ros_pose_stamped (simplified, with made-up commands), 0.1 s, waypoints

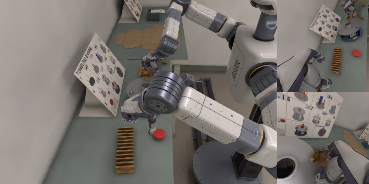R 518 -74 130, 1 0 -100, 74 -67 0, 24, tips 16 20 107, 17 74 108, 7 44 74, -10 40 65, -21 39 57. L 511 419 285, 0 0 -100, -70 71 0, 63, tips 15 -8 124, 23 -86 126, 6 -85 126, -10 -41 66, -22 -39 59. Base. Camera 455 856 771, 11 -77 -63, -99 -10 -5
right_pose: {position: {x: 0.5176, y: -0.0737, z: 0.1303}, orientation: {x: 0.915, y: 0.404, z: 0.002, w: 0.002}}
right_gripper: {position: 0.0236}
right_thumb: {thumb_x: 0.0158, thumb_y: 0.0200, thumb_z: 0.1066}
right_index: {index_x: 0.0166, index_y: 0.0737, index_z: 0.1079}
right_middle: {middle_x: 0.0065, middle_y: 0.0436, middle_z: 0.0740}
right_ring: {ring_x: -0.0095, ring_y: 0.0400, ring_z: 0.0653}
right_little: {little_x: -0.0215, little_y: 0.0395, little_z: 0.0575}
left_pose: {position: {x: 0.5107, y: 0.4188, z: 0.2848}, orientation: {x: 0.381, y: -0.925, z: -0.001, w: 0.002}}
left_gripper: {position: 0.0631}
left_thumb: {thumb_x: 0.0151, thumb_y: -0.0076, thumb_z: 0.1245}
left_index: {index_x: 0.0233, index_y: -0.0861, index_z: 0.1255}
left_middle: {middle_x: 0.0062, middle_y: -0.0855, middle_z: 0.1259}
left_ring: {ring_x: -0.0099, ring_y: -0.0407, ring_z: 0.0656}
left_little: {little_x: -0.0216, little_y: -0.0390, little_z: 0.0591}
base: {forward: 0.0000, left: 0.0000, turn_left: 0.000}

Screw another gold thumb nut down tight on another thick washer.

right_pose: {position: {x: 0.4627, y: -0.1292, z: 0.0703}, orientation: {x: 0.954, y: 0.299, z: 0.002, w: 0.002}}
right_gripper: {position: 0.0240}
right_thumb: {thumb_x: 0.0160, thumb_y: 0.0198, thumb_z: 0.1066}
right_index: {index_x: 0.0165, index_y: 0.0740, index_z: 0.1080}
right_middle: {middle_x: 0.0066, middle_y: 0.0436, middle_z: 0.0742}
right_ring: {ring_x: -0.0096, ring_y: 0.0405, ring_z: 0.0650}
right_little: {little_x: -0.0215, little_y: 0.0395, little_z: 0.0595}
left_pose: {position: {x: 0.5107, y: 0.4185, z: 0.2850}, orientation: {x: 0.388, y: -0.922, z: -0.002, w: 0.003}}
left_gripper: {position: 0.0639}
left_thumb: {thumb_x: 0.0152, thumb_y: -0.0071, thumb_z: 0.1244}
left_index: {index_x: 0.0233, index_y: -0.0864, index_z: 0.1256}
left_middle: {middle_x: 0.0062, middle_y: -0.0847, middle_z: 0.1258}
left_ring: {ring_x: -0.0100, ring_y: -0.0408, ring_z: 0.0655}
left_little: {little_x: -0.0214, little_y: -0.0390, little_z: 0.0591}
base: {forward: 0.0001, left: 0.0000, turn_left: 0.000}
